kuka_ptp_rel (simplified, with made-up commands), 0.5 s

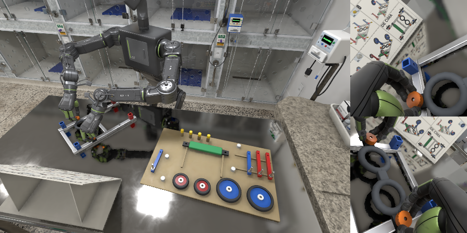R joints 78 36 -85 97 55 -56 42, 562 -80 43, 4 3 -100, 89 45 5, 19, tips 15 29 124, 24 64 125, 5 62 124, -10 42 56, -22 42 51. L joints 79 31 -85 89 45 -69 64, 604 110 41, 5 0 -100, -100 2 -5, 17, tips 18 -31 124, 24 -66 126, 6 -60 124, -10 -42 56, -22 -42 51. Torso joints 439. Base. Camera 870 755 725, -61 -38 -69, -54 84 1

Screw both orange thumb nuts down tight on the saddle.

R: PTP_REL {A1 0.14, A2 0.30, A3 0.25, A4 0.18, A5 0.37, A6 0.13, A7 -0.37}
R: GRIP(3.3)
R: SET_thumb({thumb_x -0.5, thumb_y -1.4, thumb_z 1.0})
R: SET_index({index_x 0.7, index_y 1.0, index_z 1.0})
R: SET_middle({middle_x 0.0, middle_y 1.5, middle_z 0.5})
L: PTP_REL {A1 -0.22, A2 -1.63, A3 0.32, A4 -0.53, A5 -2.35, A6 -4.80, A7 6.31}
L: GRIP(1.7)
L: SET_thumb({thumb_x -2.2, thumb_y 4.0, thumb_z 1.4})
L: SET_index({index_x 0.4, index_y -2.7, index_z 1.5})
L: SET_middle({middle_x 0.2, middle_y -1.2, middle_z 0.7})
